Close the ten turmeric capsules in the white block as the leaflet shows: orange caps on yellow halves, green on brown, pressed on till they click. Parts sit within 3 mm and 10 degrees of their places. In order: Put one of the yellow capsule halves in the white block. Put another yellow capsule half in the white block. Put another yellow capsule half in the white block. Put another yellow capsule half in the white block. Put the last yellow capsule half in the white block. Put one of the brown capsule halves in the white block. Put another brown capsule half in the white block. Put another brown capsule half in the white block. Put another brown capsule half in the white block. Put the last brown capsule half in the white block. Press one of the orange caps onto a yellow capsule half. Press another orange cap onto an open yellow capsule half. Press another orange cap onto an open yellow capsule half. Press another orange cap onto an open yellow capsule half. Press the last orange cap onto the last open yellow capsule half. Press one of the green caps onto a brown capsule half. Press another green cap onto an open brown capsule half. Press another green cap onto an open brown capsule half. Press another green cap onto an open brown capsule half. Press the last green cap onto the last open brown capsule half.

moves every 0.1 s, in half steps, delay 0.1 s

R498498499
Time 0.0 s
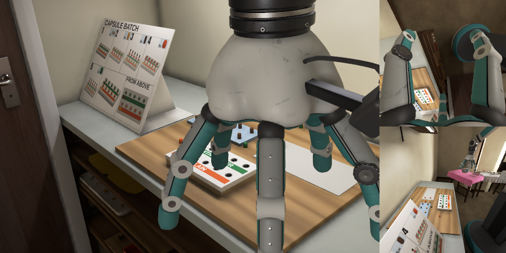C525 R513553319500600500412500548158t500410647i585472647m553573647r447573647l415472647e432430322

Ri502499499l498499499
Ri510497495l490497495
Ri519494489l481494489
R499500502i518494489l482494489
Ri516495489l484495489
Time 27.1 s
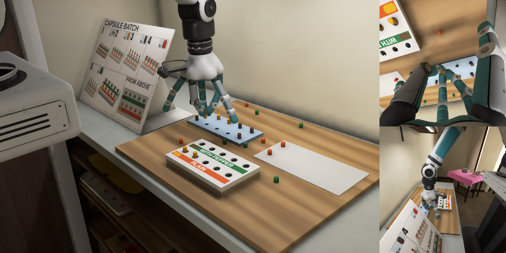C525 R501593471501600501555499583005t500490646i596469642m507509647r494508647l401468641e462449423

R495500373498528500500i497501502l503501502
R494500383500526500500i499500500
R495500398500522500500
R496498417498516500500
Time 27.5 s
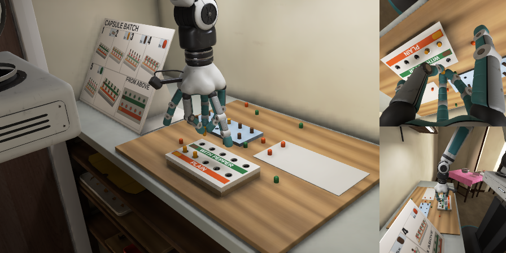C525 R500593444500600501571500570005t500490646i592470644m507509647r494508647l404469643e462441410

R497500439498512500500i498501501
R498500458498508500500
R500498477498506500500
R499498487
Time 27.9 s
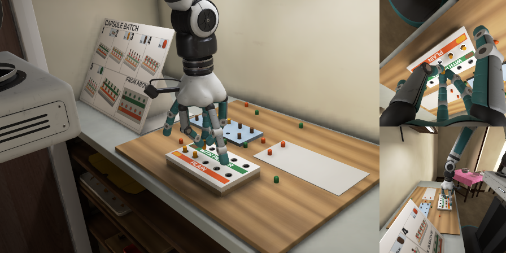C525 R500593429500600500578500562005t500490646i591471645m507509647r494508647l405469643e463438403

hold
hold
hold
hold
hold
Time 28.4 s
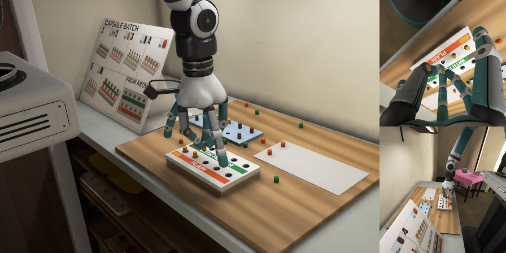C525 R500593429500600500579500562005t500490646i590471645m507509647r494508647l405469643e463438403

hold
hold
R500498500
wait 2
R499500498
hold
R499500498
R499508498
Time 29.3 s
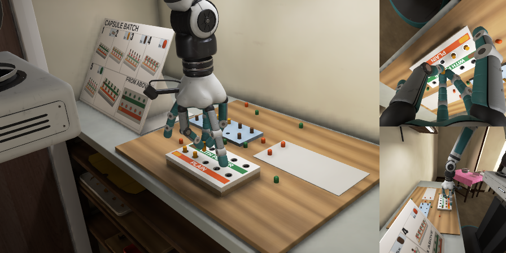C525 R499593429500600500579500562005t500490646i590471645m507509647r494508647l405469643e463439404

R499520496
R501526496
R499526496
R499524498
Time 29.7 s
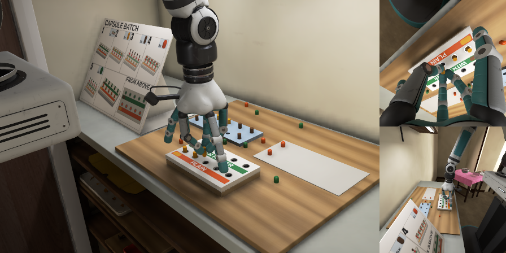C525 R500597429500600499579500562005t500490646i590471645m507509647r494508647l405469643e465441405

R499522498
R499516498
R499510498i499500500r504493496
R499504498
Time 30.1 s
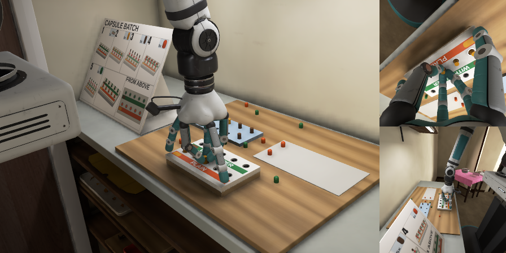C525 R500602429500600499579500562005t500490646i590471645m507509647r494508647l405469643e469444408

hold
hold
R499500498t500504498m497497498r502497498
R499498498t500501500m500500501r501500500
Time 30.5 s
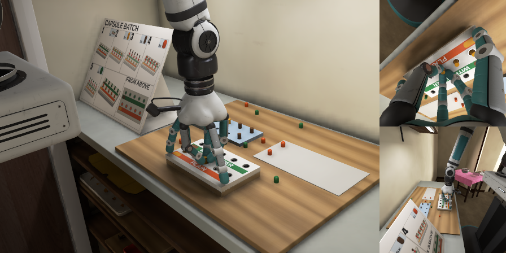C525 R500602429501600500579500562005t500490646i589471645m507509647r494508647l405469643e469444408

Rt500499500m500501500r500501500
R499498498m501501500r500501500
R499496498t500499499r499501499
R499494498m501501499
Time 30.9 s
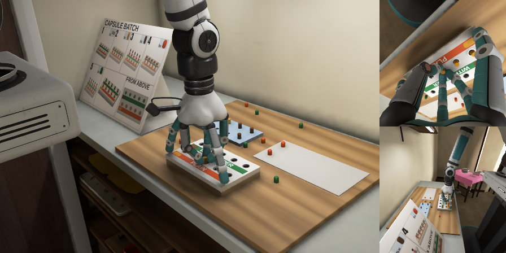C525 R499602429500600500579500562008t500488646i589471645m508510647r493510647l405469643e469444408

R499486498t500495499i502500499m503504499r497504499l499500499
R500476498t500495500i512496494m502503500l491497494
R501468502i513496492l490497493
R505470514i516495489r499502501l490497493
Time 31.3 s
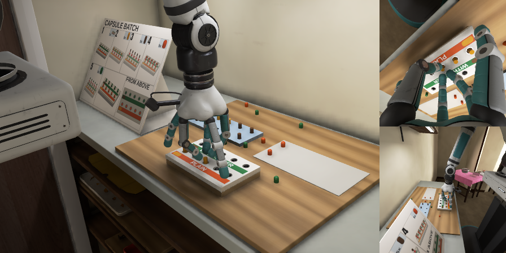C525 R500598429500600500579500562016t500484646i596469642m510513646r491512646l400467640e467442406

R515480547i513496490m500501500l495498496
R526490585l495498496
R537498616i506498495l496499497
R545500635l496499496
